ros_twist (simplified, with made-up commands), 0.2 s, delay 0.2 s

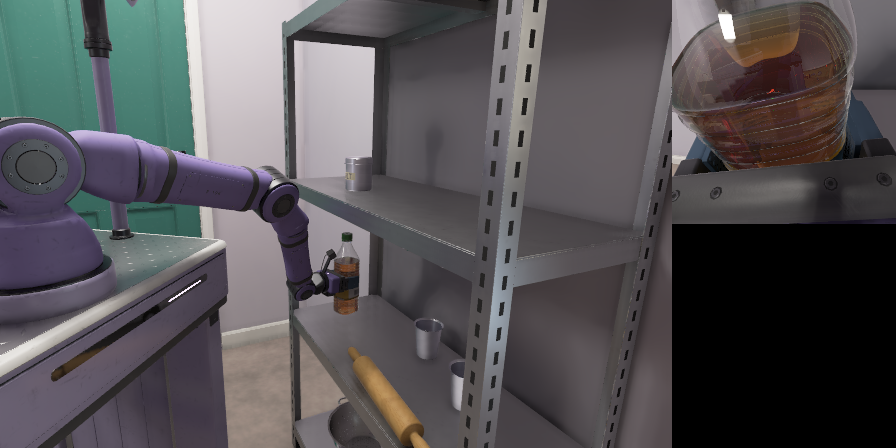R 530 741 697, 63 77 -10, 78 -63 0, 72. Camera 795 -520 1206, -23 94 -24, 97 24 1

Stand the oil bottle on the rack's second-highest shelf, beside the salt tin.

twist: {linear: {x: 0.000, y: 0.000, z: 0.000}, angular: {x: 0.00, y: 0.00, z: 0.00}}
gripper: {position: 0.063}
